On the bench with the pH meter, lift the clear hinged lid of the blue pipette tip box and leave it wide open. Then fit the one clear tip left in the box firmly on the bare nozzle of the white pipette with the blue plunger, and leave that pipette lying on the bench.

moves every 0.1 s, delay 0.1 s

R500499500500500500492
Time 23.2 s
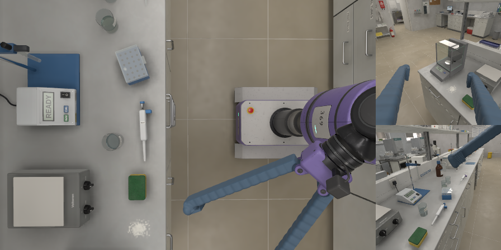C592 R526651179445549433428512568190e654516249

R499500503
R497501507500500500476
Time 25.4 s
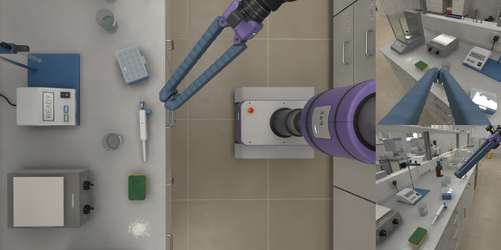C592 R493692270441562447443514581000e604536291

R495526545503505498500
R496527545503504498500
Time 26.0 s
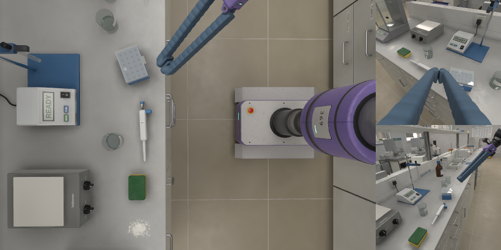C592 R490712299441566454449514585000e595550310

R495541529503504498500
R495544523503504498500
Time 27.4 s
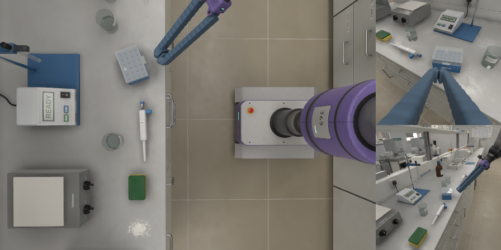C592 R484740310441570460455512588000e581568322

hold
hold
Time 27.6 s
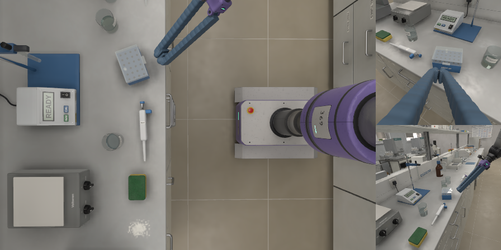C592 R485740310440570460455512588000e582568322

hold
R497502499
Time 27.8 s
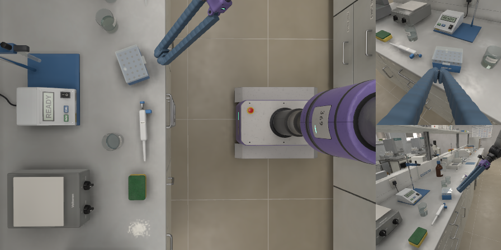C592 R485740310441570460455512588000e582568322

R494507498
R489514497
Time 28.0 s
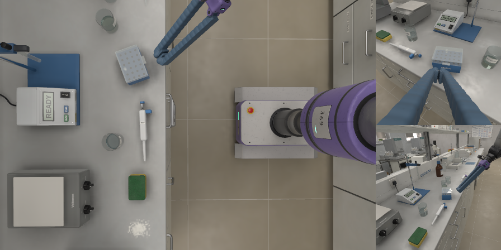C592 R483741309441570460455512588000e580569322

R484518496
R483515496
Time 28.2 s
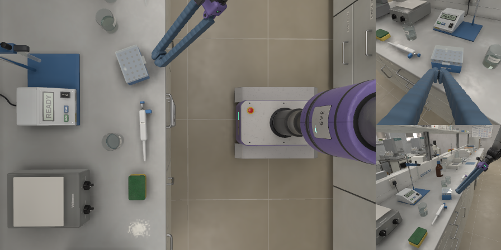C592 R480746308441570460455513588000e576573322

R484510495
R487503495
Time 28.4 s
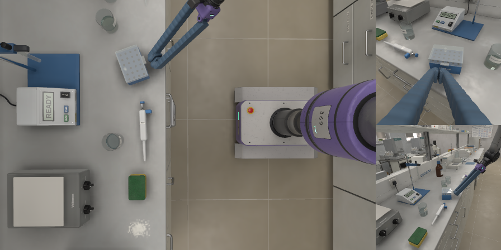C592 R475749307441570459454513588000e573576322

R490499496
R492495497
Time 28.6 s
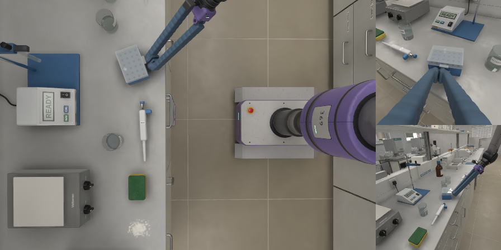C592 R474749306441570460455513588000e572577321

R495492498
R498489499
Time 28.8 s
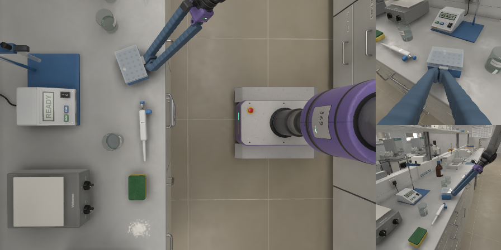C592 R472748306441570460455512588000e572576320

R500488500
R501488500
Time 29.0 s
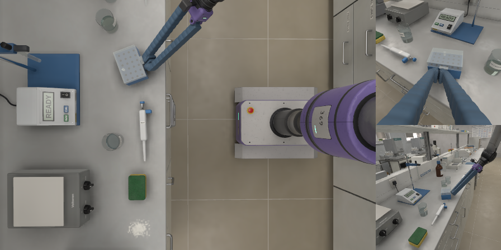C592 R472745306441570460455512588000e573574319

R500488500
R500487500
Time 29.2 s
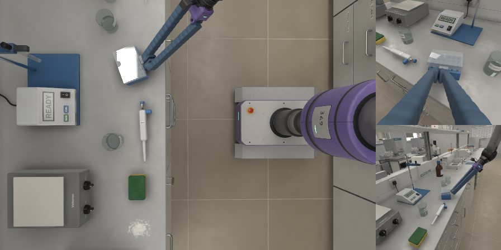C592 R472742306441570460455512588000e573573318

R499487499
R498487499
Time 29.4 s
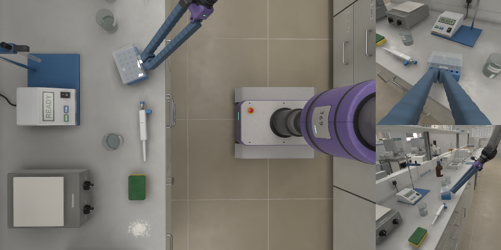C592 R472740306441570460455512588000e574571317

R498488499
R498488499
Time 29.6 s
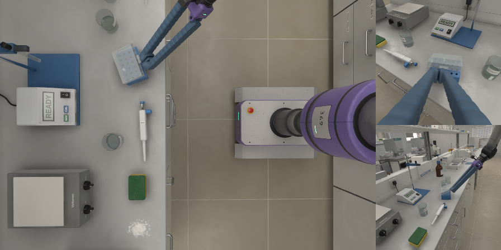C592 R471738305441570460455512588000e575569316

R497488499
R496488498
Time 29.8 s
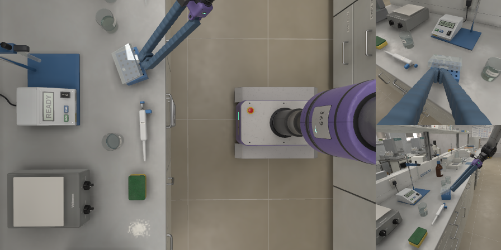C592 R470736305441570460455512588000e576568315

R496489498
R496490498
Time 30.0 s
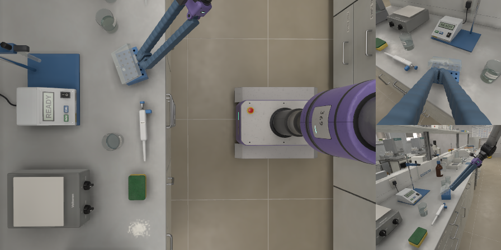C592 R469733305441570460455512588000e576567314

R496490498
R495490497
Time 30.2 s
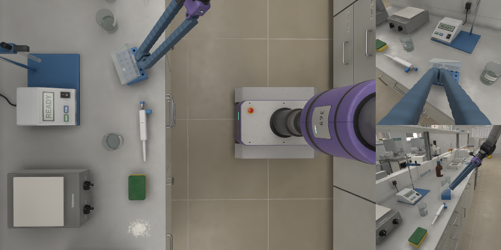C592 R468732304441570460455512588000e576566313

R495490497
R495491498
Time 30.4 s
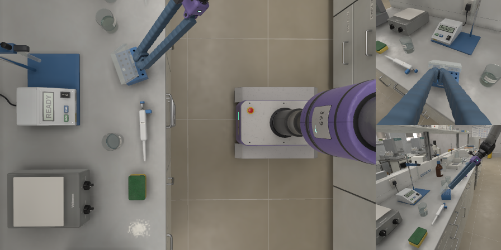C592 R467730304441570460455512588000e577565312

R495492499
R495493498
